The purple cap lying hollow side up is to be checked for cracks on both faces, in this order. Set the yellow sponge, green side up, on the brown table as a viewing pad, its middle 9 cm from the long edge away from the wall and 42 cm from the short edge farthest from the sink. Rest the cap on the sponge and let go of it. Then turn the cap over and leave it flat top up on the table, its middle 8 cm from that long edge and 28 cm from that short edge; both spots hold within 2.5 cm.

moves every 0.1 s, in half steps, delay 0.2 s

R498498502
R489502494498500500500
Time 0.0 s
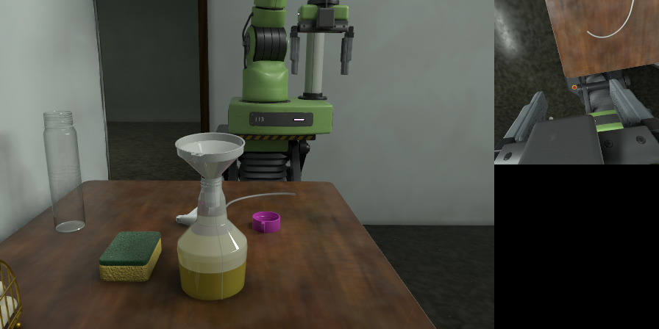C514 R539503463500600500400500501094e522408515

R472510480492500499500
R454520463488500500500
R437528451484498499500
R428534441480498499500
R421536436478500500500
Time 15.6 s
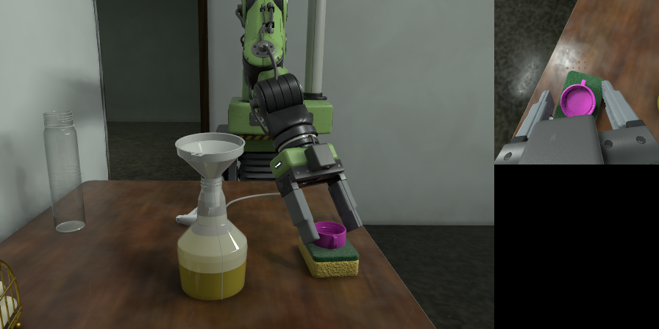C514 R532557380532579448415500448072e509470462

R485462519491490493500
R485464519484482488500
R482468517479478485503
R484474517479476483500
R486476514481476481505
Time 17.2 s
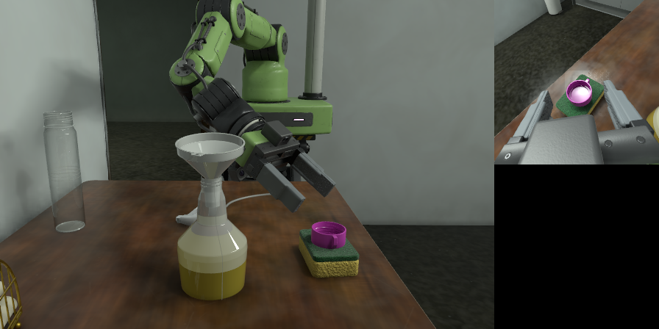C514 R526546386564553445435500424077e487476465

R522534484
R515524490
R507510495
hold
hold
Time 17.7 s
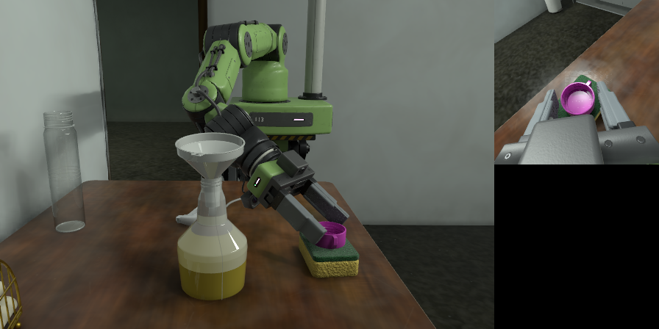C514 R532556382565553445435500424059e491490464

hold
hold
R500498502500500500487
hold
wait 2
R498494502
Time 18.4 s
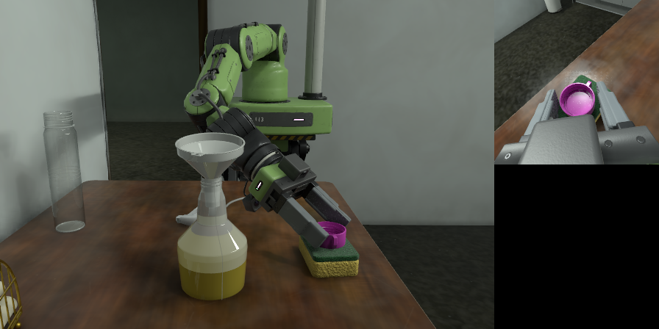C514 R532557381565553445435500424051e491491464

R493486507503496504500
R490476514506490509496
R489472520511484516500
R492478526515482520500
R495486529518482525500
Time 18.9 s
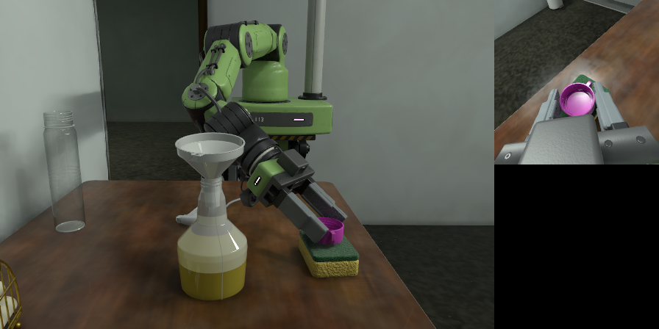C514 R531555382565556448438500422049e491488464

R499492531519484527500
R501496532519484531500
R503500534519484531500
R503500532517484532500
R503502532515486532500
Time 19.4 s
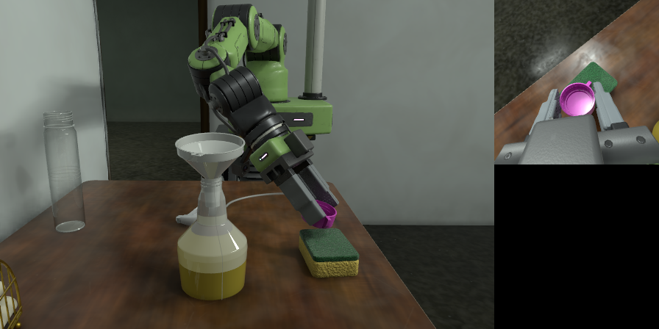C514 R530552389556576468450500413049e496479463

R503504532515486532500
R503506532516486534500
R503506532514486534500
R505506532512484535500
R505506532512486535500
